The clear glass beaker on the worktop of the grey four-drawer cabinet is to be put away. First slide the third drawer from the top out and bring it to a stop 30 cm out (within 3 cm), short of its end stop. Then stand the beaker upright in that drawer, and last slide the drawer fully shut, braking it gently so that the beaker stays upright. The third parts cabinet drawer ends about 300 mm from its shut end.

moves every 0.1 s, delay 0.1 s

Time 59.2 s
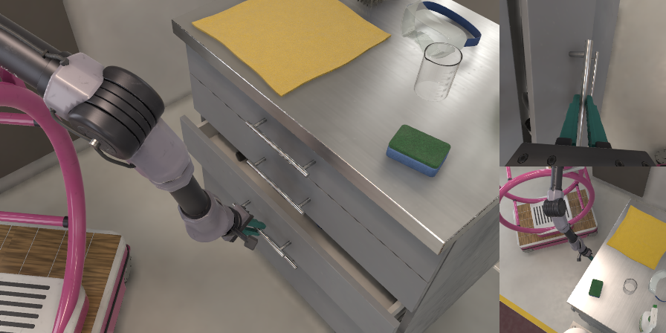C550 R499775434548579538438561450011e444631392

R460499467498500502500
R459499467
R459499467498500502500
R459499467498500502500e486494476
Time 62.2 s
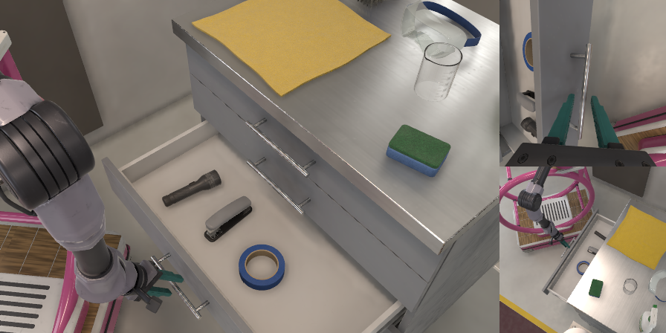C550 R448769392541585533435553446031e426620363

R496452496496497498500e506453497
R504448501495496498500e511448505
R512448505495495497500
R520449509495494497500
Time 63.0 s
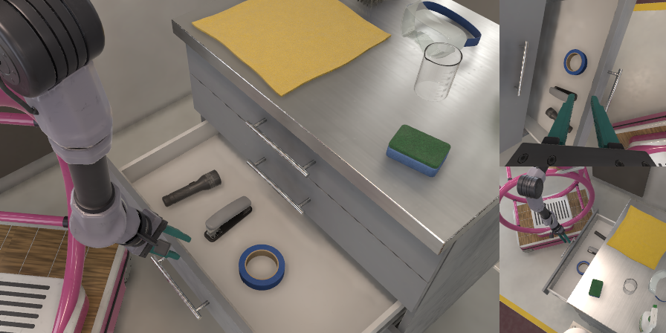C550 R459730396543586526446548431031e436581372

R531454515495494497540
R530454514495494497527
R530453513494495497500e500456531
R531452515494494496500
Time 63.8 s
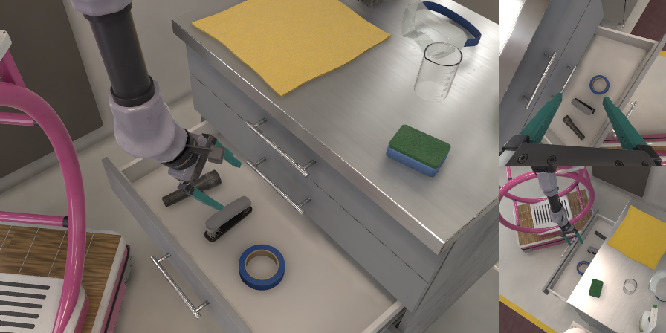C550 R485693408547586519463539416079e438544399

R530453514494495497500
R530453514494494497500
R531453514494494497500
R531453513494494497500
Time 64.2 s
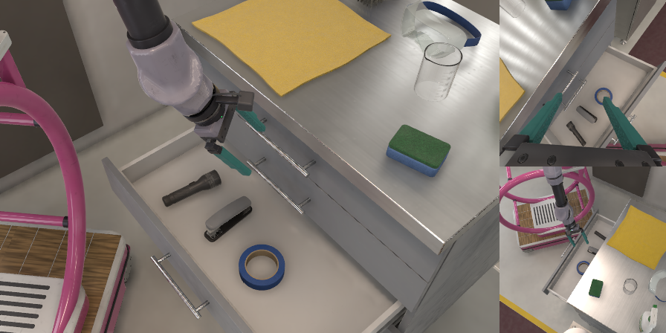C550 R497674413549586515471532410079e432530409

R531454514495494497500
R532457515495495496500
R534462517494495496500
R538470521494494497500
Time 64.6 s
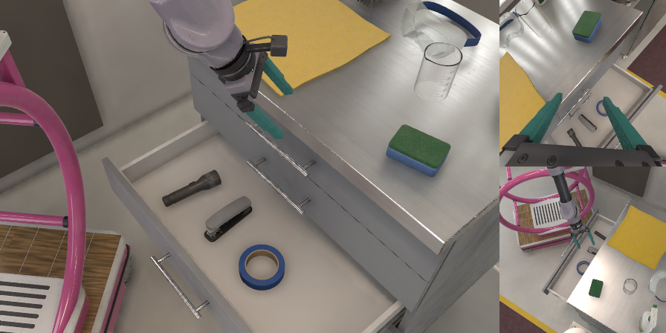C550 R511656420552584512480526406079e425521411

R541478521494494497500
R545486523494495497500e516516499
R547491529494494496500
R548494528494494496500
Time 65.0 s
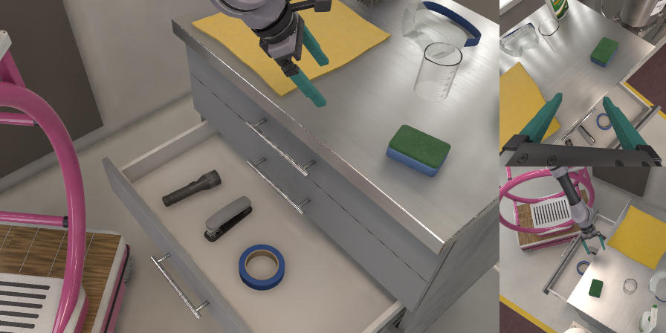C550 R529648429554583509488518402079e426524408

R548495528494494496500
R549494528494495497500
R549494528494495497500
R548494528495494496500
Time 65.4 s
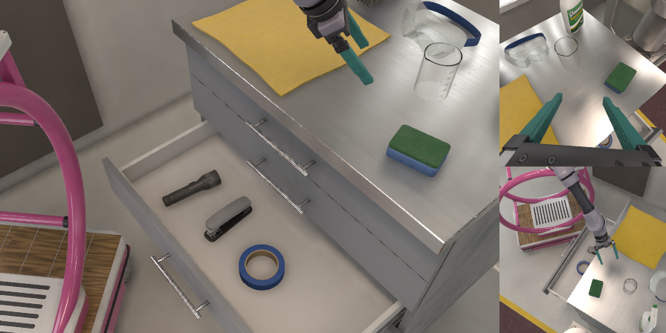C550 R549646441557582506497510401079e437534413

R546495527495494496500
R540496522495495497500
R533496520496496497500
R523496512497498498500
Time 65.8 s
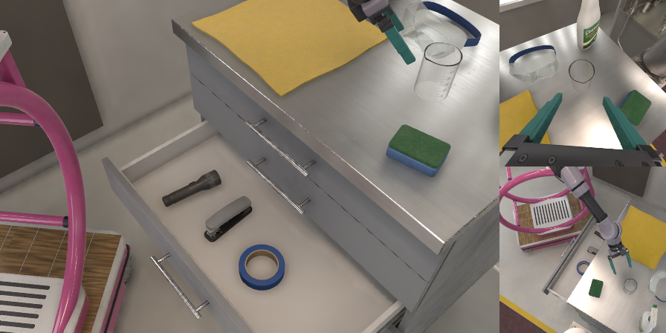C550 R567645451560580505505502400079e447547419

R514496508498499498500
R506497504
hold
hold
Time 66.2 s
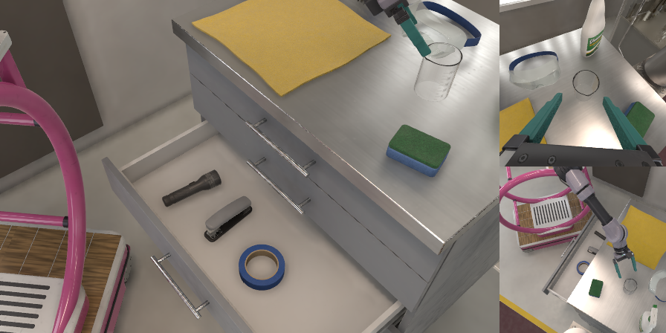C550 R573645454561579504507500400079e450553423

hold
hold
hold
R498498499
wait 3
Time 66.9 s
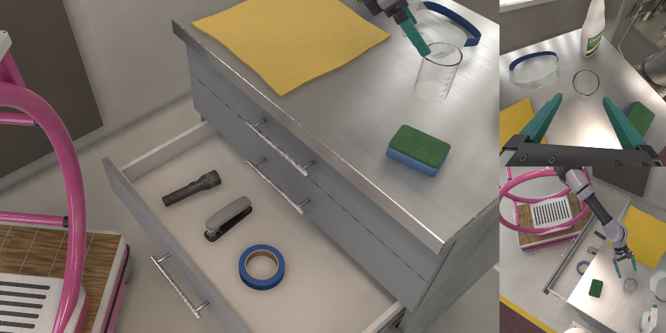C550 R573644454561579504507500400079e450553423

R501502498
R504506497
R509513496
R514518497
R518524498
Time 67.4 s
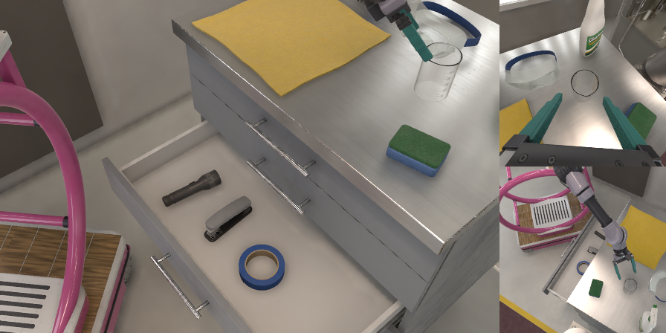C550 R575647453561579504506500400079e451556423

R521526499
R521526500
R519525500
R516520501
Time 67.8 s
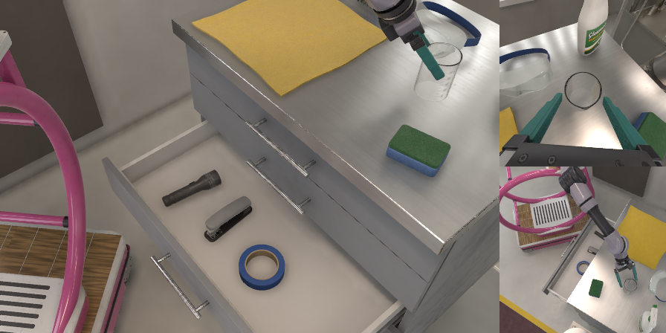C550 R582657453561579504507500400079e457572425

R513516500
R509510499
R504506500
R501501500
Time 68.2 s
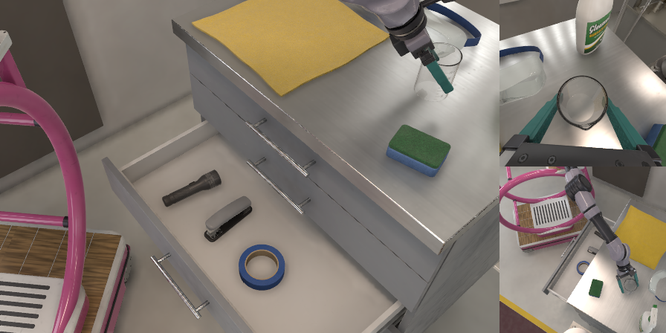C550 R589666453561579504507500400079e459586430

hold
hold
R499498499500501500497
R499498499500501500497
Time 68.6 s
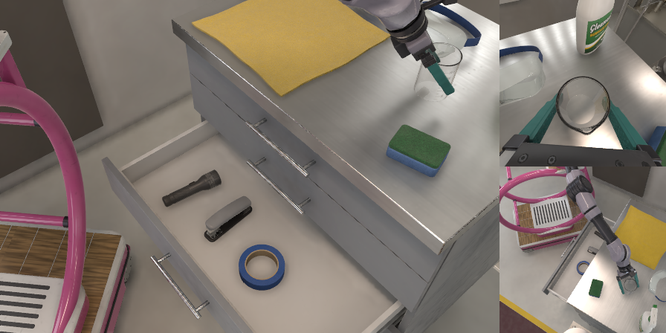C550 R590667453561579504507500400079e460588431

hold
hold
R498498500500500500497
R498498500500500500497
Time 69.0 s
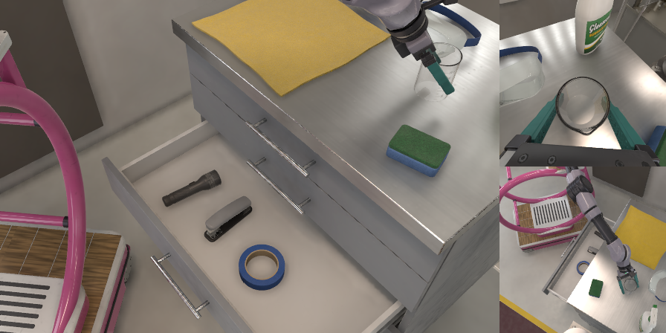C550 R590667453561579503506500400076e460588431

hold
R499498499500500500497
hold
R498499499500500500497
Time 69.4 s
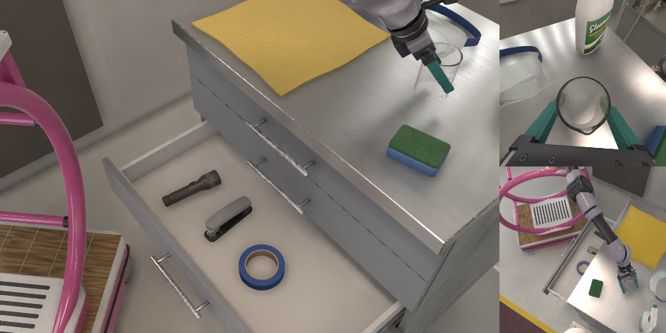C550 R590667453561579503506500400070e460588431

R498499500
R498499500500500500497
hold
R499499500501500500497
R499499499501500500497
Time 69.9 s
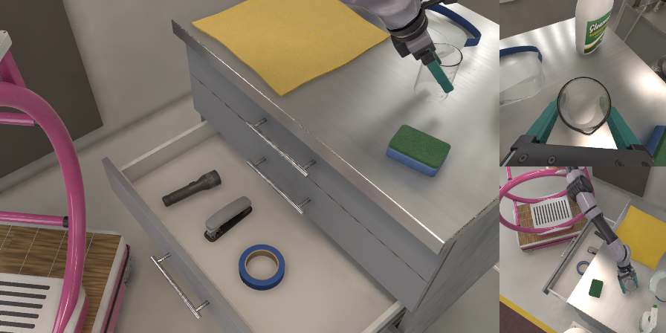C550 R590667453561579503506500400068e460588431

R498499499500500500497
R498499499500500500497
R498499500500500500497
R499499500500500500497
R499499500500500500497
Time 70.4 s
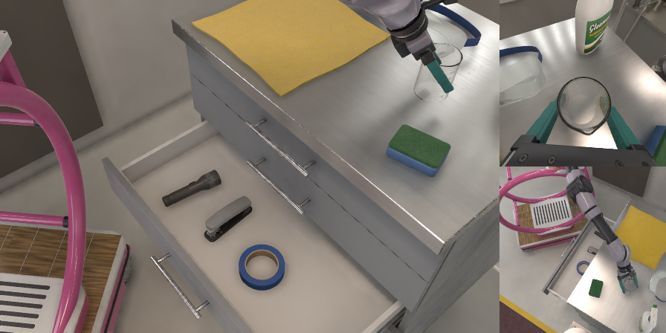C550 R590667453561579503506500400068e460588431

R499499500501500500497
hold
R498498499500500500497
R498496500500500500497
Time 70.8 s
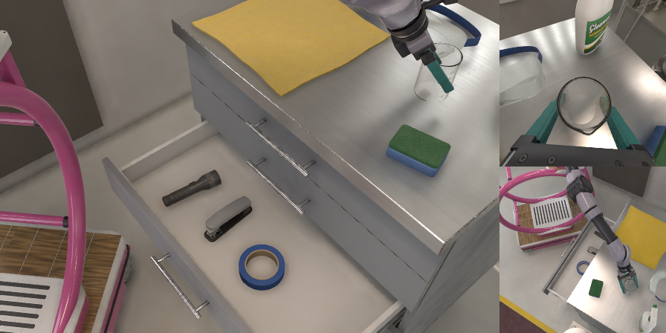C550 R590667453561579503506500400068e460588431

R498491500
R497483499
R496477498500500499497
R493473496500500499497
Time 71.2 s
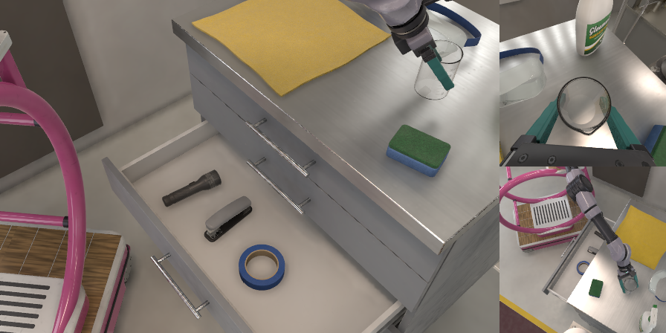C550 R590665453561579503506500400068e459585431

R489471493500500500497
R482473485500502500497e491466479
R476479478500503500497e488462475
R469486469500504500497e484458474
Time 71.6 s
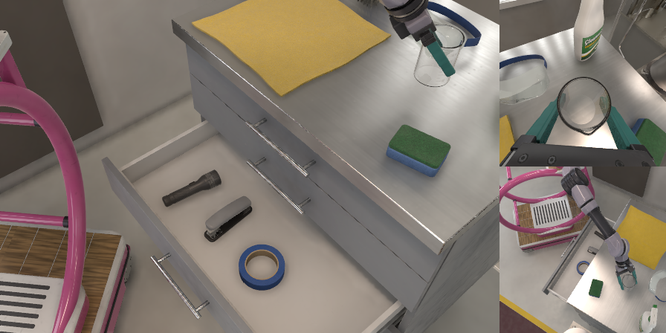C550 R586654450562579503505500400068e457572425

R463492464500504500497e481457477
R459496458500505500497
R458498457501506501497
R458498457500506501497
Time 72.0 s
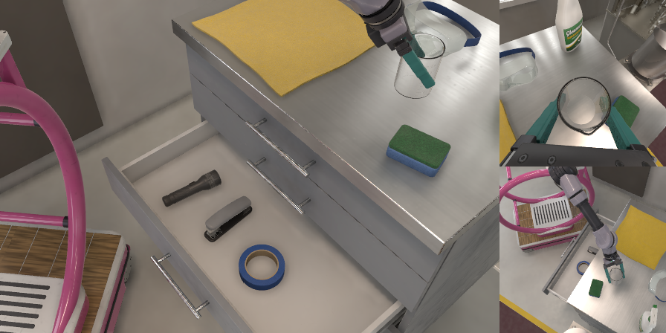C550 R572651436562578499499500400068e449554416

R458499456500506501497
R458499458500505500497
R459499456500506500497
R463499463500505500497
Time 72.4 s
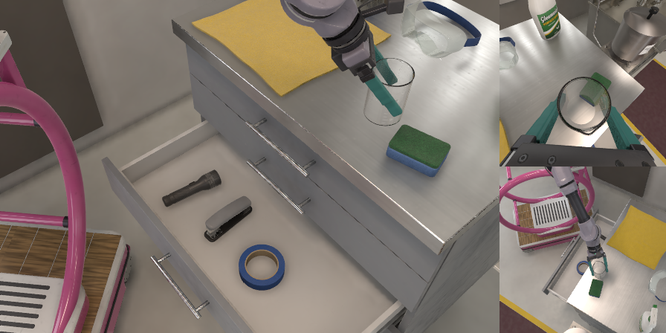C550 R557651421561579495491500400068e440539413

R467500467500505501497
R467501469500504501497e497486541
R464500464500505500497
R462500463500505500497
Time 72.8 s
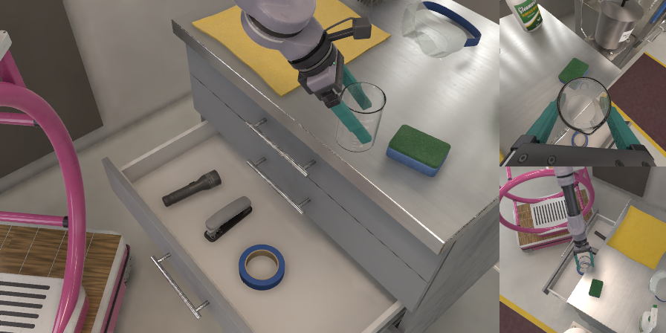C550 R541651403560579490484500401068e436530423

R465508460499507500497e501500512
R471518467499506500500e508510509
R480529476500506500500
R487538481500506500500
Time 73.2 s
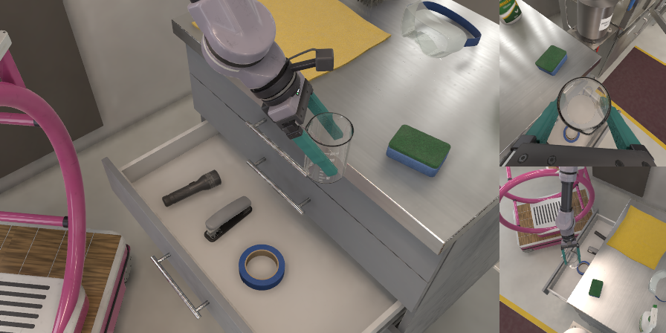C550 R528653391560579486477500403068e437529433

R494548487500506500500
R498554490499505500500
R500556492499505500500
R500557493500506500500
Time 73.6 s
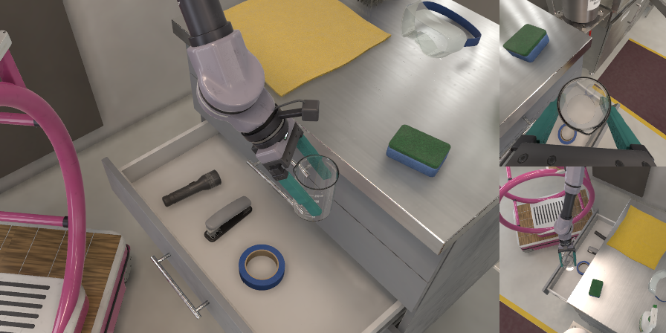C550 R524674383558579481468500405068e447545438

R500557493500506500500e521555507
R500556492500506499500e518556505
R500556493500506499500e515557504
R500557493500506500500
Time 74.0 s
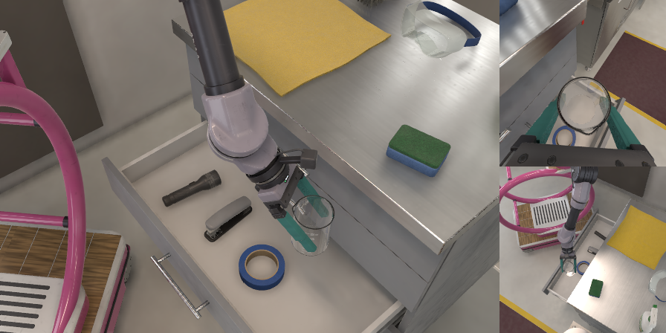C550 R525698380556579476460500408068e456567441

R500557493500505500500
R500556493500505500500
R500555494500505499500
R500554495500505499500e499557498
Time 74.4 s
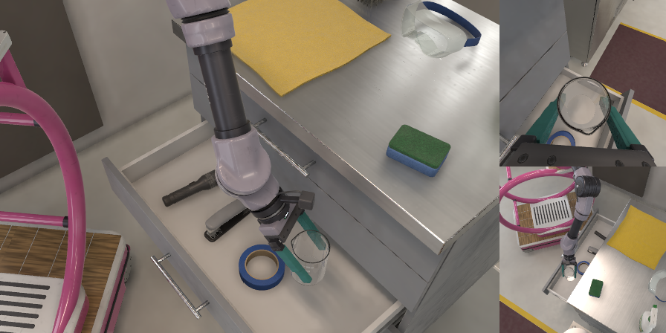C550 R525722377554579472453500412068e460591442

R500552496e496554496
R499549497500502500500e494552495
R499546498e492550495
R499542499e490546494
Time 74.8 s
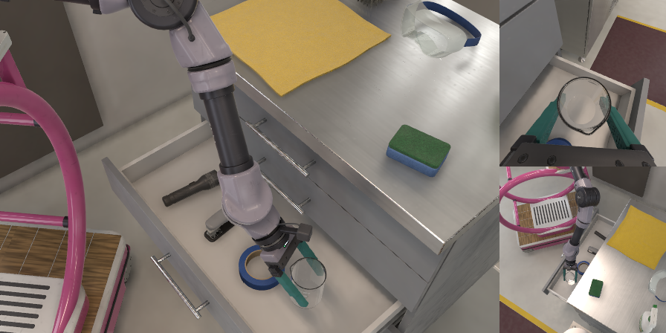C550 R525744375553579469449500414068e459614440

R499536500e490539494
R499527500e491530495
R499517500e493521496
R499510500e496513497
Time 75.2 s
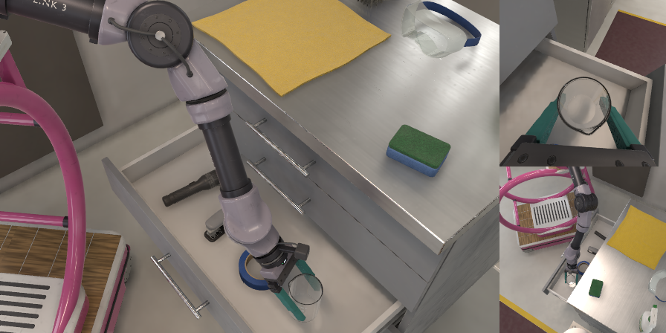C550 R525760375553579469449500414068e455630438

Re498506498
R500500500
hold
hold
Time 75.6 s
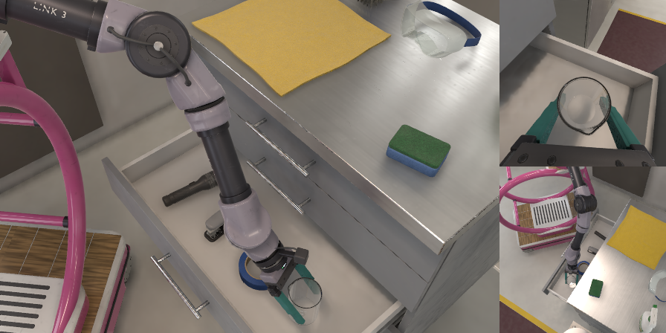C550 R525763375553579469449500414068e454633438

R499500500
R499502500
R499505499
R499508499
R500511500
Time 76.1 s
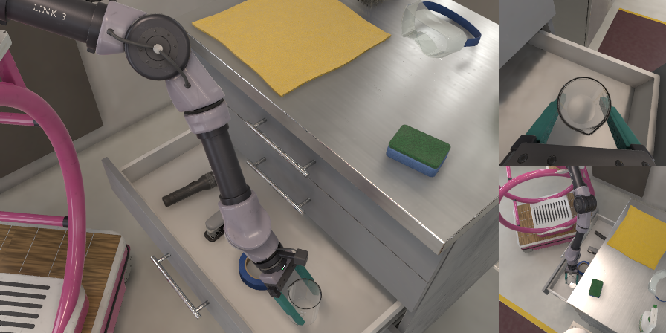C550 R525764375553579469449500414068e453635437

R499512500
R499510500
R500507500
R499504499
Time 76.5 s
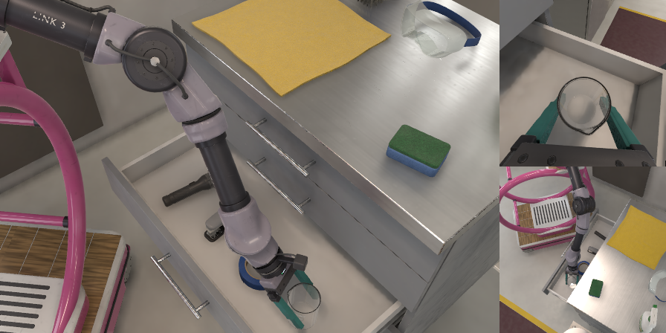C550 R525769375553579469449500414068e451640436

R499502499500501500511
hold
hold
hold
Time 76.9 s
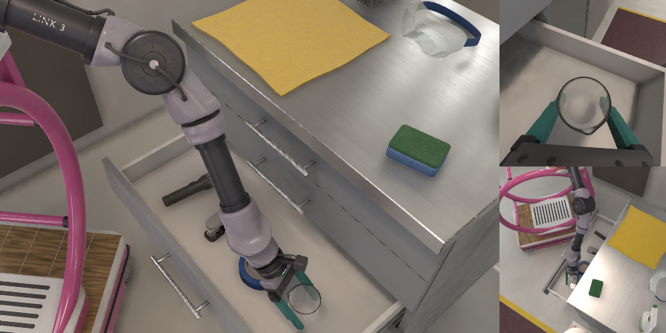C550 R525770375552579468448500415074e450642436

hold
hold
R497494502
R494489503
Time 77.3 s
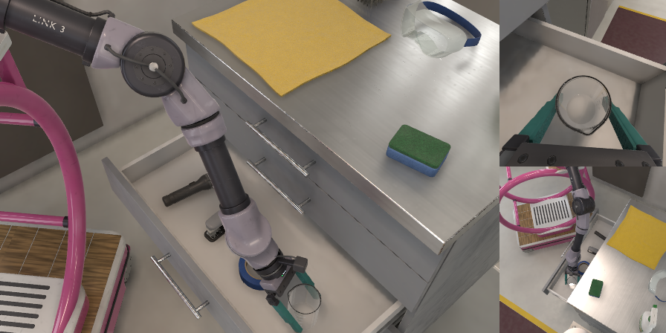C550 R525771375552579468448500415079e450642435

R489481506
R485474509e511471521
R480467512e512462524
R475463513501500500500
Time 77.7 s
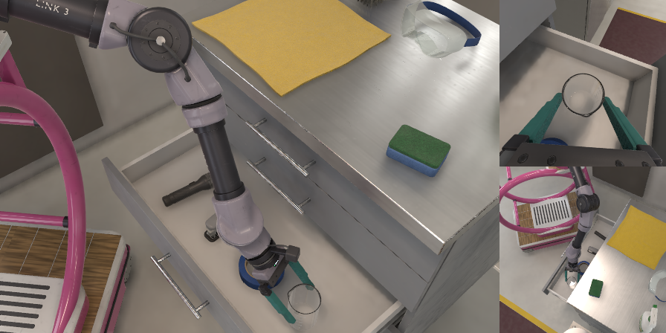C550 R520763378553579468448500415079e453634442

R468466512503500501500
R462472510506501501460
R456480507509502502460
R450485505512502502460e508462470
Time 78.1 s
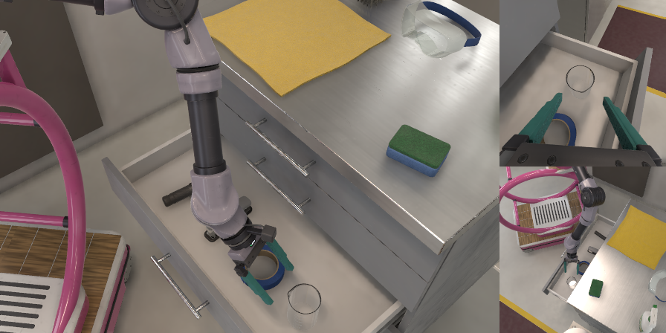C550 R507750383552581472447505415079e458617449

R446490503515502503500
R444492503516502503500
R444493504517503503476
R443492504516503503500
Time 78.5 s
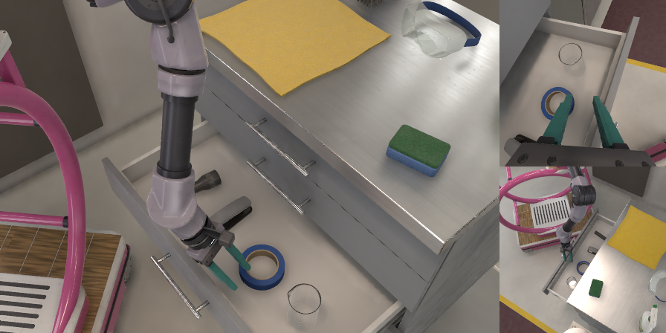C550 R485746385548587487444519419039e460603435

R443492503516503503500e493484444
R444494504517502503500
R450501503517502502500
R456510504516502502500
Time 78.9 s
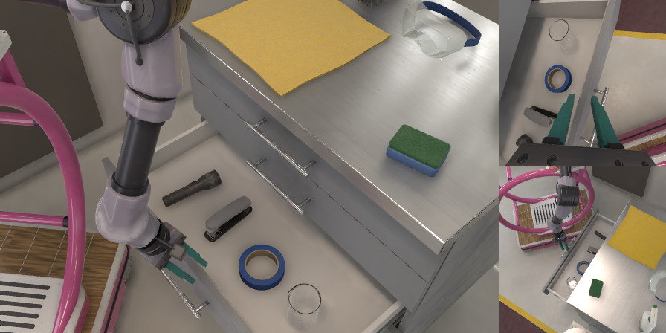C550 R463743387545589505440534428032e458596414

R464524505516502503500
R473534506516502503500
R481542506515502503500
R488543506513502502500
